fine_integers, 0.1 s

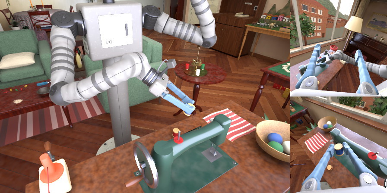R 643 60 1008, 55 61 -57, 75 -66 3, 28. L 404 137 1365, 59 -80 -13, -79 -60 10, 124. Camera 1018 -325 1386, -74 40 -55, 48 88 -1
64251,5964,100829,-22750,-10543,-12003,2808,40411,13703,136481,17957,-7945,14992,12400

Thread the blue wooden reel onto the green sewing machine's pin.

67493,2348,104332,-23648,-9413,-12470,2162,40410,13709,136483,17958,-7944,14993,12400
